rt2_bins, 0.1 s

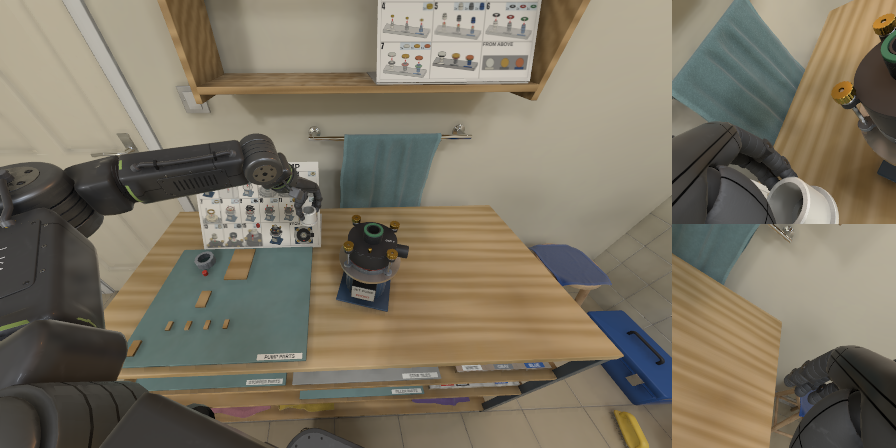R 419 -384 383, 0 0 -100, 100 0 0, 81, tips 13 -10 103, 18 89 104, 3 90 105, -11 90 102, -24 88 86. L 537 231 253, -1 1 -100, -95 33 1, 33, tips 13 -16 104, 20 -61 105, 5 -61 105, -9 -35 47, -18 -35 42. Base. Head 18 42. Camera 132 26 615, 71 23 -67, 31 -95 0

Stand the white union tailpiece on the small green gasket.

0 128 128 128 128 128 128 0 128 128 128 128 128 128 128 128 128 128 128 128 128 128 128 129 109 134 128 127 126 198 128 128 128 128 128 128 128 128 128 128 128 128 128 128 128 128 128 128 128 128
